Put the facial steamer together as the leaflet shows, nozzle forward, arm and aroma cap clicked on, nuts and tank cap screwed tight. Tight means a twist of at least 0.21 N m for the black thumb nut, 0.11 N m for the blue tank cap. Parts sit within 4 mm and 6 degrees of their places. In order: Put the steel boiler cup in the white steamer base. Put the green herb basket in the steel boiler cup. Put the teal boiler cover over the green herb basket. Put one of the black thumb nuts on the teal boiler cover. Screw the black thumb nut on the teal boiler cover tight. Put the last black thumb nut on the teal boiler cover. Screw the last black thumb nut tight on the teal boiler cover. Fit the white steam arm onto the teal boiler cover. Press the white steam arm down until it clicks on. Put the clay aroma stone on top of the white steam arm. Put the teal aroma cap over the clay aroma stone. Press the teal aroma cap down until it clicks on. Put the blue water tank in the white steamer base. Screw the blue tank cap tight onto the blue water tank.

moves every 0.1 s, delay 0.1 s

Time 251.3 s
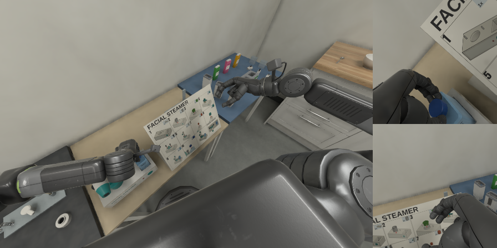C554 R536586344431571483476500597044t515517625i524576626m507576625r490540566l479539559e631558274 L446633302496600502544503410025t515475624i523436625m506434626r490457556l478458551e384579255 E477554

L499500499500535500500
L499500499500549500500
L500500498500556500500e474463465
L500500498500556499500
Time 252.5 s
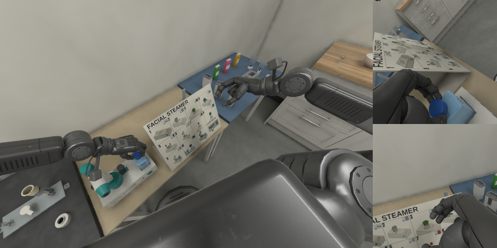C554 R536585344431571483476500597044t515517625i524576626m507576625r490540566l479539559e631558274 L446633302500600505411502455025t516475624i523436625m506434626r490457556l478458551e374543248 E477554

L499500499499535499500e499542497
L499500499500542499500
L499500499500549499500
L500500499500555500500
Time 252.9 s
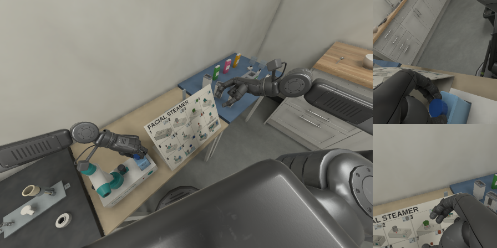C554 R536586344431571483476500597044t515517625i524576626m507576625r490540566l479539559e632558274 L447633302503600504400503503025t516475624i523436625m506434626r490457556l478458551e375557248 E477554

L500500500500558500500e528506544
L499500500500558500500
L499500499500558501500e533498541
L499500499500549501500
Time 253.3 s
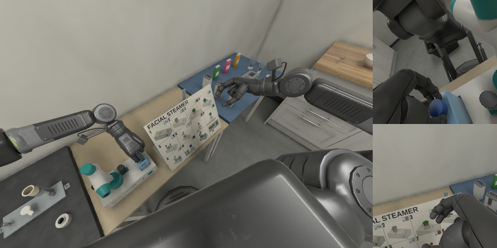C554 R536586344431571483476500597044t515517625i524576626m507576625r490540566l479539559e632558273 L446633301505600501432503573025t516475624i523436625m506434626r490457556l478458551e384560263 E477554

L499500499499529501500
L498500499499510501500
L498500498
hold
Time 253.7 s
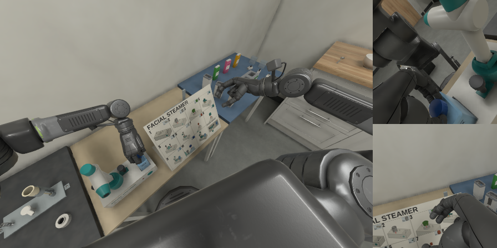C554 R536586344431571483476500597044t515517625i524576626m507576625r490540566l479539559e631558273 L446633301504600499462503592025t516475624i523436625m506434626r490457556l478458551e391560272 E477554

hold
hold
Lt499482495m500509496
L500500498
hold
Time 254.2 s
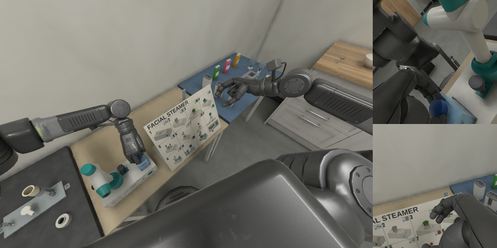C554 R536586344431571483476500597044t515517625i524576626m507576625r490540566l479539559e631558273 L446634301504600499462503592025t516475624i523436625m506434626r490457556l478458551e392560272 E477554

hold
L500502500501498502500t500484496i499507498m500508497
L501503501501494503500t500493499i500503500m500503499
L501503500501485503500t500501500i500499500m500499500e495500495
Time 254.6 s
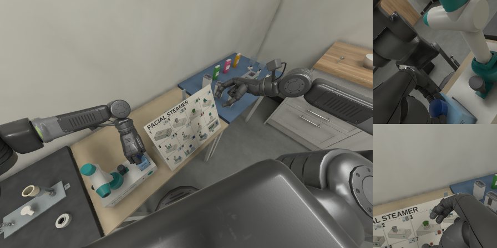C554 R536586344431571483476500597044t515517625i524576626m507576625r490540566l479539559e631558273 L446634301502600499461502592025t515475624i523436625m506434625r490457556l478458551e392560272 E477554

L500503500500474501500t500501500m500499500
L499502500500460500500t500501500i499498500m500498500e477500475
L499501500500449500500t501501500i500498500m500497500
L498500499501443500500t501503500i500495500m500495500r500500501e468496458
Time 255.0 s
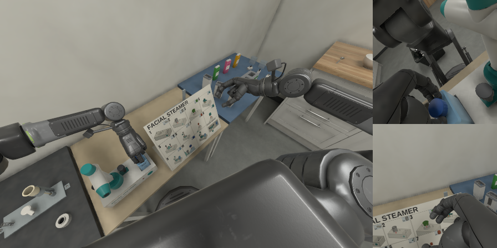C554 R536586344431571483476500597044t515517625i524576626m507576625r490540566l479539559e631558273 L446635301500600500426500567030t515478625i523433626m506432625r490457556l478458551e384560263 E477554

L499499499501442499500t500503500i500494500r500502503l500500503
L499498499501446499500t500501500i500496500m500497500r500502506l501502505e477491462
L499499500500450500500t500499500m500499500r500501504l500501503e484482473
L499499500500457500500l501502504
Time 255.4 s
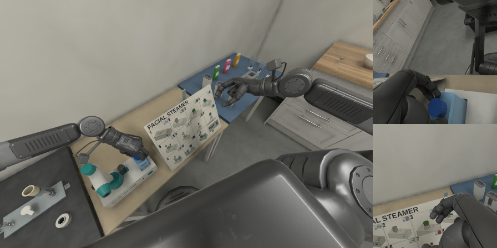C554 R536586344431571483476500597044t515517625i524576626m507576625r490540566l479539559e632558274 L446635302499600500400499494037t515480625i523428626m506428625r490459561l478459555e375556249 E477554

L500499500501464499500r500500502e494479489
L500499500501470499500l501501503e496489491
L500499499500471499500r500500502l500500502e495505487
L500500499499471499500r500500502e494523482
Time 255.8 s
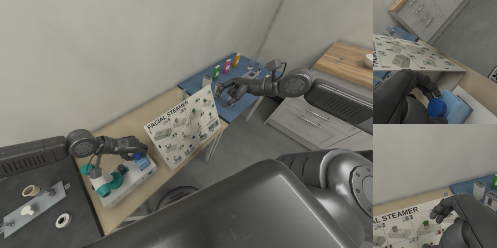C554 R536586344431571483476500597044t515517625i524576626m507576625r490540566l479539559e631558274 L446635302499600501412500452036t516479625i524428626m506428625r490459563l479461558e373551245 E477554

L499500500500467500500r500500502l500500501e495537478
L498499501500461501500r500500502
L498499501500455501500
L499499501501448500500
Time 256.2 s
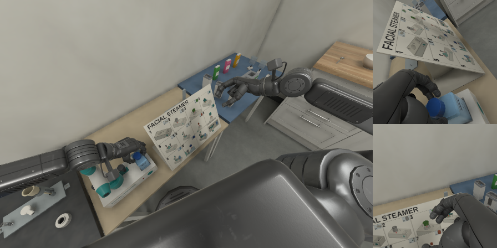C554 R536586344431571483476500597044t515517625i524576626m507576625r490540566l479539559e632558274 L446634301500600499450499413036t516479625i524428626m506428625r490459565l479461559e372567237 E477554

L499499502502452500500
L499499502501470500500
hold
L499500500500499500500t499500500
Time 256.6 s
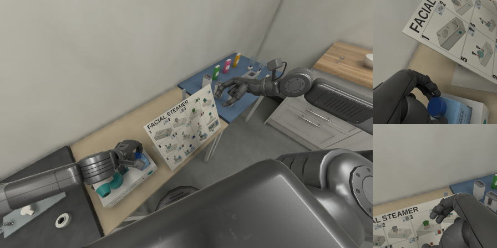C554 R536586344431571483476500597044t515517625i524576626m507576625r490540566l479539559e631558274 L446634302500600500501500400036t516479625i524428626m506428625r490459566l479461560e376576240 E477554

hold
hold
hold
hold
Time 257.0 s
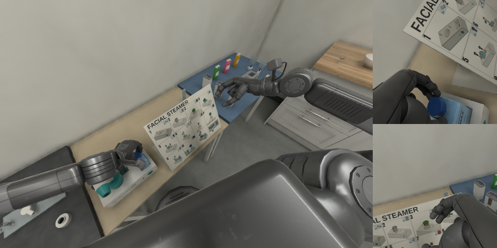C554 R536586344431571483476500597044t515517625i524576626m507576625r490540566l479539559e631558274 L446634302500600500501500400036t515479625i524428626m506428625r490459566l479461560e376576240 E477554

L499500501
hold
L498500501
hold
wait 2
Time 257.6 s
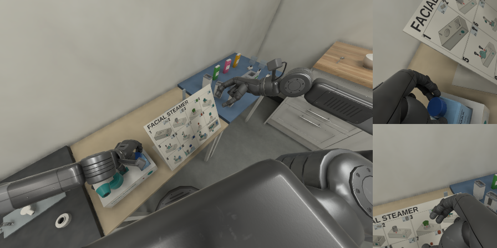C554 R536586344431571483476500597044t515517625i524576626m507576625r490540566l479539559e631558274 L446634302500600500501500400036t515479625i524428626m506428625r490459566l479461560e376576240 E477554

L499499500500501500500t500495500i500505500m500505500
L499499500500503500500t500494500i500506500
L499500499500508500500t500494500i500506500m500505500
L499500499500517500500t500499500i500506500m500506500
L499500499499528500500t500496499i500502499m500502499
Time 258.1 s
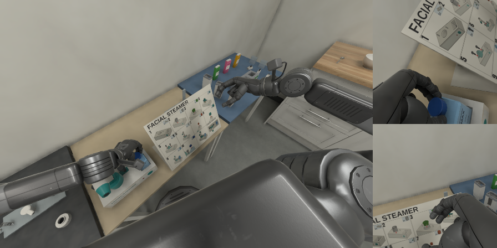C554 R536586344431571483476500597044t515517625i524576626m507576625r490540566l479539559e631558274 L446634302500600500493500400028t515475625i524433626m506432626r490459566l479461560e375575239 E477554

L499501499499539500500t501489497i499504498m500504498r500500498l500500498e490471493
L499501499500544500500t501482495i499506498m500506497r500500497l501500497
L499500500500541499500t501482495i499508498m500508497r500500497
L500499501500536499500i499509498r500500497l501499497e500464516
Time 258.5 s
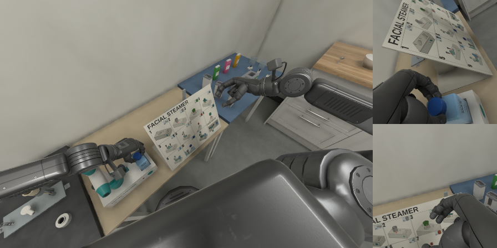C554 R536586344431571483476500597044t515517625i524576626m507576625r490540566l479539559e632558274 L446635301499600500443500418025t515473624i524433625m506433625r490459563l479461557e372565237 E477554

L500499501500533500500r500500497
L499499501500531500500r500500497l500500498
L499500500500531500500r500500497l500500498e504498511
L499500500500535500500e504518507
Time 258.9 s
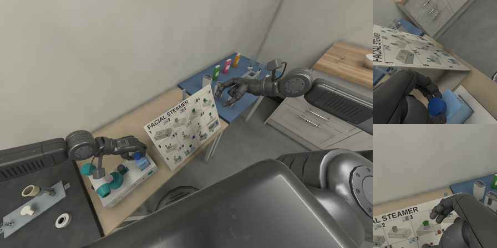C554 R536586344431571483476500597044t515517625i524576626m507576625r490540566l479539559e631558273 L446635302499600500412499452025t515473624i524434625m506433625r490460560l479460554e372553244 E477554

L500499499500540499500r500499497l500499498
L500499499500545499500
L500499499500552499500
L500499500500557500500r500499499l500499499
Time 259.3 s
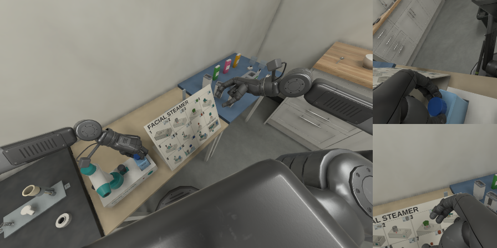C554 R536586344431571483476500597044t515517625i524576626m507576625r490540566l479539559e632558274 L446635302500600500401500517025t516473624i524434625m506433625r490459557l478459552e377562253 E477554

L500499500500558500500e529504543
L500499500500558500500
L500499500500558501500r499499499e534497540
L500499499500544501500
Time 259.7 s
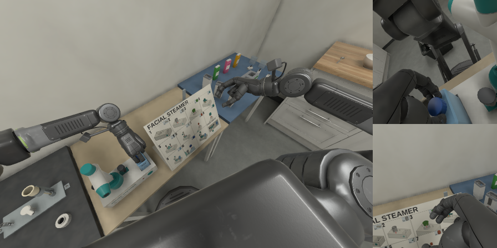C554 R536586344431571483476500597044t515517625i524576626m507576625r490540566l479539559e631558273 L446635302501600500444500583025t516473624i524434625m506433625r490458556l478458551e389563269 E477554

L499499499500523501500
hold
L498500499
hold
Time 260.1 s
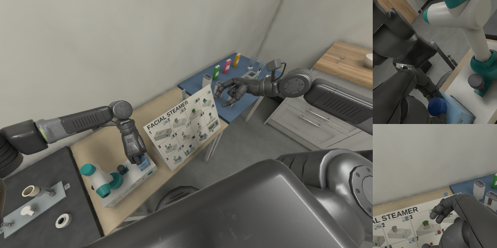C554 R536586344431571483476500597044t515517625i524576626m507576625r490540566l479539559e631558273 L446635302500600500462500593025t516473624i524434625m506433625r490457556l478458551e392563272 E477554

hold
L500499499500498500500t499488497i499506498m500506498
L500499499500494500500t500497499i500502499m500502499
L499499499500485500500t500501500i500499500m500499500
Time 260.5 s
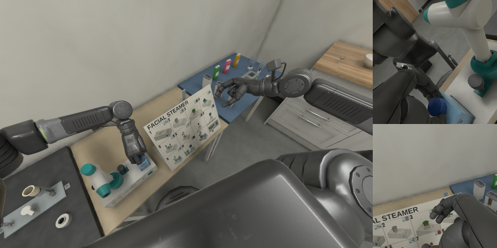C554 R536586344431571483476500597044t515517625i524576626m507576625r490540566l479539559e631558273 L446635302500600500459500591026t515474624i524434625m506433625r490457556l478458551e392563272 E477554

L499499499500474500500t501501500i500498500m500499500e485500485
L498499499500460499500t501501500i500498500m500498500
L499499499500448499500t501502500i500498500m500497500e471499465
L499500499500443500500t501503500i500497500m500497500
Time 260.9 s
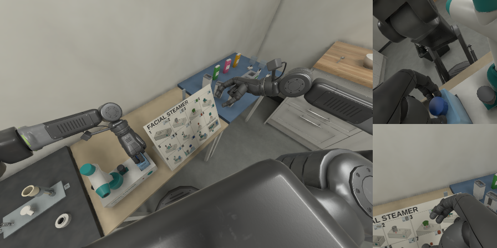C554 R536586344431571483476500597044t515517625i524576626m507576625r490540566l479539559e631558273 L446634301500600500426500567030t515476624i524431625m506431625r490457556l478458551e386563266 E477554

L499500499500442500500t500502500e472494458
L499500499501445500500
L499499500501449500500i500499500r500501502l500501501e482484469
L500499500501455499500r501503503l500500503
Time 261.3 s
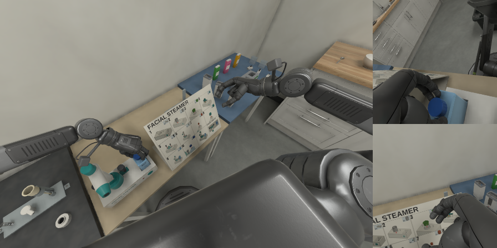C554 R536586344431571483476500597044t515517625i524576626m507576625r490540566l479539559e632558274 L446635302499600500401499485035t516478624i524428625m506428625r490458556l478459551e374559247 E477554

L500499500501462499500i499499500r500502506l500501503
L500499499500466499500t499500500r500501504l501503504e495496487
L500499499500467499500r500500503l501502504e495514482
L500500499500466500500m500499500r500500502l501501503e497531479
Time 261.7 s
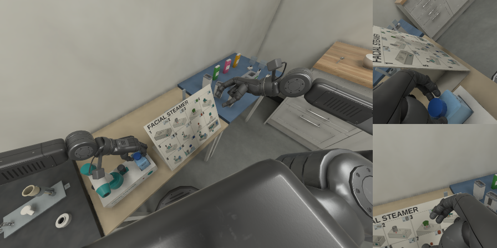C554 R536586344431571483476500597044t515517625i524576626m507576625r490540566l479539559e631558274 L446635302500600500418500443036t515479624i523427625m506428625r490460562l478461556e372556242 E477554

L499500500500461500500r500500502e501545477
L498499501500455500500r500500502l500500502
L498500501500449500500r500500502
L499499502501444501500r500500502
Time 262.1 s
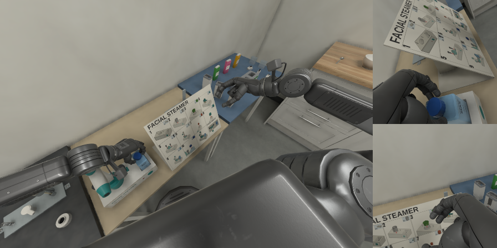C554 R536586344431571483476500597044t515517625i524576626m507576625r490540566l479539559e632558274 L446635301500600499461499408036t515479624i523427625m506427625r490460564l479461559e372571235 E477554

L499499502501457500500
L499499502501479500500
hold
hold
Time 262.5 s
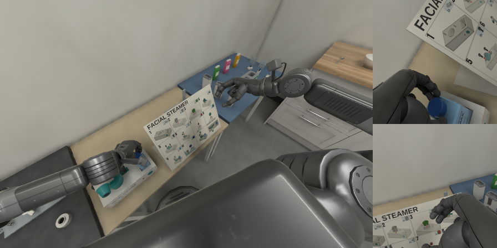C554 R536586344431571483476500597044t515517625i524576626m507576625r490540566l479539559e631558274 L446635302501600501509500400036t515479624i523427625m506427625r490460566l478461559e377583238 E477554

hold
hold
L500499500500501500500t500496500i500504500m500504500
L499499500500503500500t500495500i500505500m500505500
L499500500500508500500i500505500m500505500
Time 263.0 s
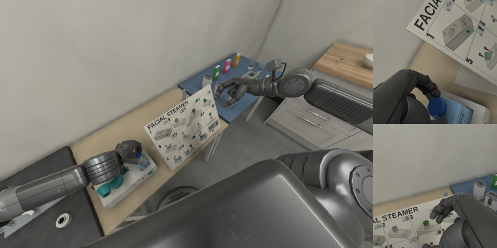C554 R536586344431571483476500597044t515517625i524576626m507576625r490540566l479539559e631558274 L446635302500600500508500400034t515478624i523428625m506428625r490460566l478461559e378583239 E477554

L499500500500515500500t500499500i500505500m500505500
L499500500499523500500t500501500i500505500m500500499
L499500499499532500500t500499500i500501500m500501500
L499501499500537500500t500490498i500503499m500504499r500500499l501500499
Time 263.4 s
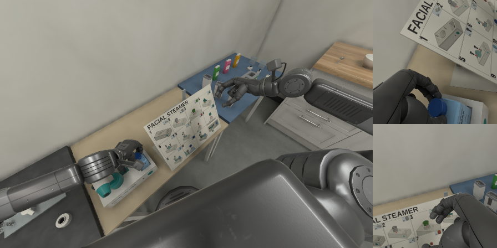C554 R536586344431571483476500597044t515517625i524576626m507576625r490540566l479539559e631558274 L446635302500600500488500401028t515476625i524434626m506432625r490460566l478461559e375579236 E477554

L498500499500539499500t501482495i499505498m500508497r500500497l501500497
L498500500500539499500t501479494i499509497m500510496e493470505
L499499501500538499500r500500497l501500497
L499499501500537500500m499511496r500500497l501499497
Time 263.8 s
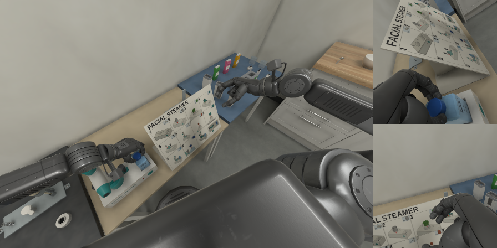C554 R536586344431571483476500597044t515517625i524576626m507576625r490540566l479539559e631558274 L446635301500600500439499421025t516473624i524435625m507432625r490460563l479461557e372569235 E477554

L499499501500536500500e503481519
L499499501500536500500t500485496i499507498m500509497r500500497l500500498
L499499500500537500500l500500498
L500499499500540499500t499487497i499506499m500508498r500499497
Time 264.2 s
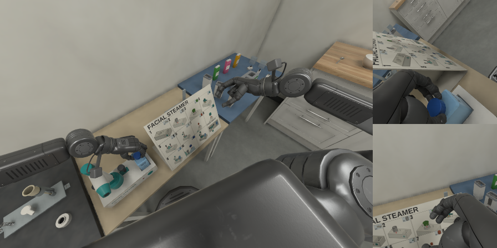C554 R536586344431571483476500597044t515517625i524576626m507576625r490540566l479539559e631558274 L446635302499600500408499460024t516473624i524435625m506433625r490460560l479460554e372561242 E477554

L500499499500540499500t499485496m500509497
L500499500500540499500t499486496l500499499
L500499500500540500500r499499499e517504530
L500499500500538500500l500499499
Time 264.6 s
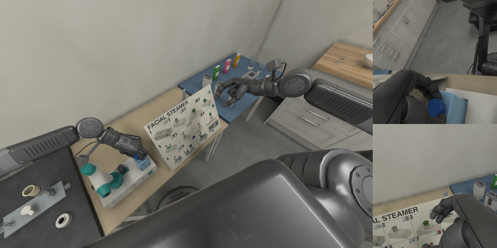C554 R536586344431571483476500597044t515517625i524576626m507576625r490540566l479539559e632558274 L446635302500600500401500514025t516473624i524435625m507433625r490459557l479460552e377565251 E477554

L500499500500530500500r500499499l500499499
L500499500500520500500t499487497i499505498m499508497r500498499
L499500499500515500500
L499500499500513500500t499485496i499506498m500509497e508497512
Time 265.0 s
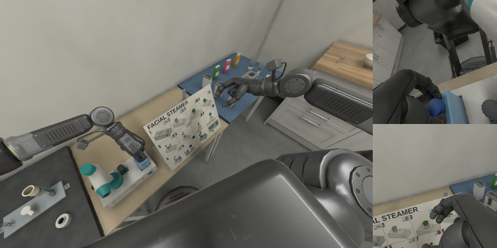C554 R536586344431571483476500597044t515517625i524576626m507576625r490540566l479539559e631558273 L446634302500600500416500554025t516474624i524435625m506433625r490458556l478459551e383566260 E477554

L499500499500513500500t499487497i499505499m500508497
L499499500500513500500
L500499500500513500500
L500499499500513500500
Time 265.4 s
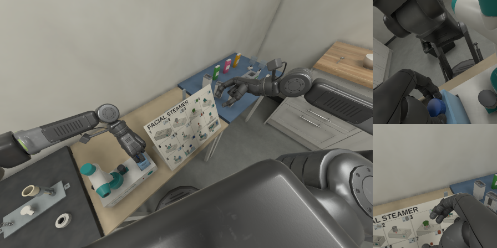C554 R536586344431571483476500597044t515517625i524576626m507576625r490540566l479539559e631558273 L446634302500600500428500569025t516474624i524435625m506433626r490457556l478459551e385565264 E477554

L499499499500513500500t499486496i499506498
L499499499500513500500t499483495i499507498m500509496
L500499500500513500500t499487496i499505498m500508497
L500499500500513500500t499487497i499505499
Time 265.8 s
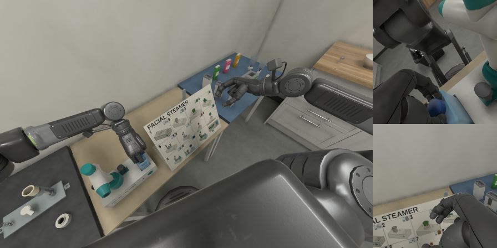C554 R536586344431571483476500597044t515517625i524576626m507576625r490540566l479539559e631558273 L446634302500600500442500581024t516473624i524436625m506433625r490457556l478459551e388565267 E477554

L499499499500514500500
L499499499500515500500t498486497e509496510
L499500499500511500500t498487496
hold
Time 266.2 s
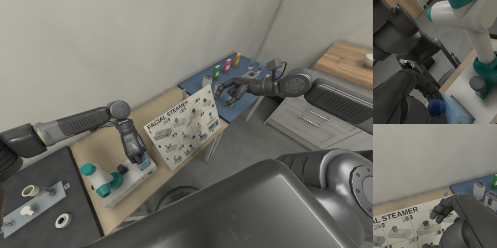C554 R536586344431571483476500597044t515517625i524576626m507576625r490540566l479539559e631558273 L446634302500600500458500591025t516474624i524435625m506433625r490457556l478459551e391565271 E477554

hold
Lt499485496i499506498m500509497
L500499500t499483496i499507498m500510497
L500499500500499500500t499490498i499504499m500506498
